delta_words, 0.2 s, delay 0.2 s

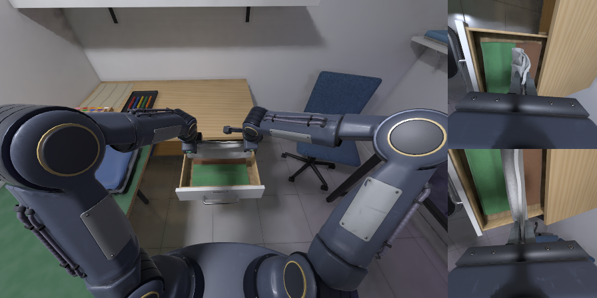R 97 518 479, -1 91 42, -3 -42 91, 9. L -127 518 471, -1 91 42, -3 -42 91, 9. Base. Head 0 49. Camera 1461, 0 75 66, 100 0 0

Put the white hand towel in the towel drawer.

R left 1 down 50 away 33 tipaway 6 close 4 L left 2 down 51 away 33 tipaway 6 close 4 B500500500
